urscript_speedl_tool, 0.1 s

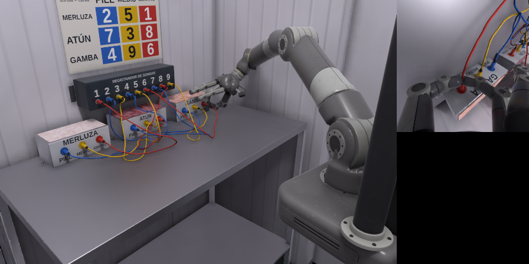R 39 433 1334, -68 72 -13, -54 -62 -57, 0, tips 0 -14 158, 30 114 166, 0 8 160, -30 110 169. Base. Camera 475, -1 39 92, 100 2 0

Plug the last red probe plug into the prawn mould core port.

speedl(in_tool([-0.010, 0.000, 0.006, 0.00, 0.00, 0.00]), a=5)
rq_move(255)
set_thumb([0.000, 0.014, -0.010])
set_index([0.000, -0.024, 0.012])
set_middle([0.000, -0.025, -0.019])
set_ring([0.000, -0.035, 0.020])
set_base([0.000, 0.000, 0.00])
